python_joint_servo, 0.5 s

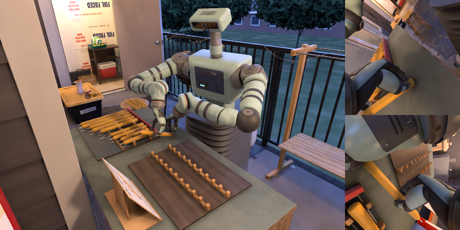R joints 77 36 -58 107 84 -95 15, 506 -10 934, 43 -34 -84, 14 94 -31, 15, tips 12 26 104, 16 53 105, 3 53 105. L joints 73 42 -67 120 84 -71 18, 392 -9 888, 19 6 -98, 1 100 6, 7, tips 13 -30 104, 18 -49 105, 3 -51 105. Torso joints 218. Base. Camera 1079 713 1468, -62 -65 -44, -70 71 -4
right.servo_j([1.342, 0.634, -1.021, 1.864, 1.464, -1.652, 0.269])
right.gripper.move(0.015)
right.move_thumb(0.012, 0.026, 0.104)
right.move_index(0.016, 0.053, 0.105)
right.move_middle(0.003, 0.053, 0.105)
left.servo_j([1.279, 0.737, -1.176, 2.099, 1.472, -1.240, 0.312])
left.gripper.move(0.007)
left.move_thumb(0.013, -0.030, 0.104)
left.move_index(0.018, -0.049, 0.105)
left.move_middle(0.003, -0.051, 0.105)
torso.move(0.218)
base.move(0.000, 0.000, 0.000)

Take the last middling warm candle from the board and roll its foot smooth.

right.servo_j([1.367, 0.612, -1.048, 1.842, 1.469, -1.678, 0.299])
right.gripper.move(0.000)
right.move_thumb(0.015, 0.044, 0.097)
right.move_index(0.016, 0.039, 0.100)
right.move_middle(0.003, 0.049, 0.104)
left.servo_j([1.235, 0.767, -1.148, 2.113, 1.469, -1.200, 0.252])
left.gripper.move(0.002)
left.move_thumb(0.013, -0.033, 0.104)
left.move_index(0.018, -0.049, 0.106)
left.move_middle(0.003, -0.049, 0.105)
base.move(0.000, -0.001, 0.002)
